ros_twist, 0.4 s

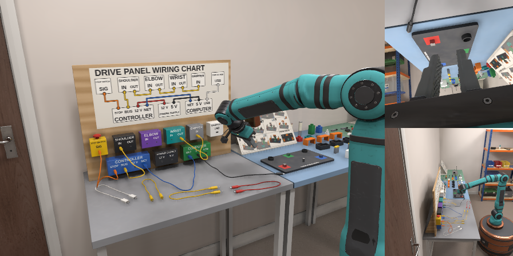R 635 60 145, 22 -62 -75, 94 33 1, 22. Camera -416 562 517, 95 -20 -24, -22 -98 -4

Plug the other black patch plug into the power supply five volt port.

twist: {linear: {x: -0.086, y: -0.168, z: -0.099}, angular: {x: -0.18, y: 0.00, z: -1.01}}
gripper: {position: 0.022}
